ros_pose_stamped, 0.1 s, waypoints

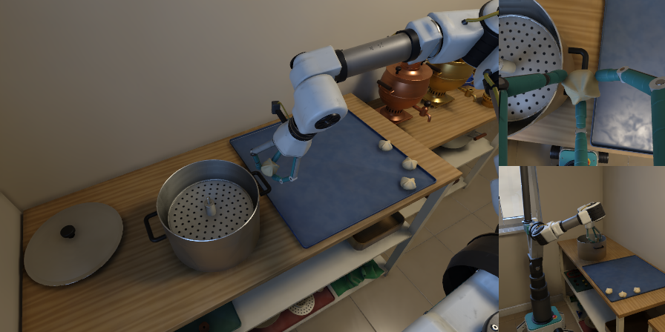R 527 -46 214, 42 8 -90, -41 -87 -27, 40, tips 0 -28 199, 23 13 199, -23 12 199. Base. Camera 72 262 799, 61 -33 -72, -51 -86 -4
pose: {position: {x: 0.5270, y: -0.0455, z: 0.2140}, orientation: {x: -0.946, y: 0.236, z: -0.201, w: 0.092}}
gripper: {position: 0.0403}
thumb: {thumb_x: 0.0000, thumb_y: -0.0277, thumb_z: 0.1992}
index: {index_x: 0.0231, index_y: 0.0125, index_z: 0.1988}
middle: {middle_x: -0.0227, middle_y: 0.0117, middle_z: 0.1991}
base: {forward: 0.0000, left: 0.0000, turn_left: 0.000}

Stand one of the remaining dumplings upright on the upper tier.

pose: {position: {x: 0.5183, y: 0.0407, z: 0.2109}, orientation: {x: -0.970, y: 0.238, z: -0.050, w: -0.001}}
gripper: {position: 0.0258}
thumb: {thumb_x: 0.0000, thumb_y: -0.0242, thumb_z: 0.1983}
index: {index_x: 0.0186, index_y: 0.0101, index_z: 0.1977}
middle: {middle_x: -0.0171, middle_y: 0.0077, middle_z: 0.1973}
base: {forward: 0.0000, left: 0.0002, turn_left: 0.000}
